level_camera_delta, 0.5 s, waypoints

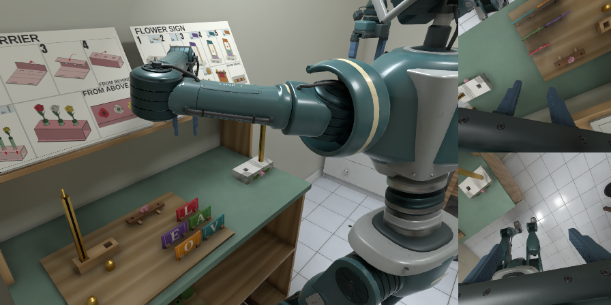R 447 174 981, 0 100 0, 89 0 45, 110. L -125 347 791, 0 100 0, -99 0 -11, 44. Base. Camera 639, 0 47 88, 100 -1 0

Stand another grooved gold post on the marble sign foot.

L412499407500405501500 B500500500
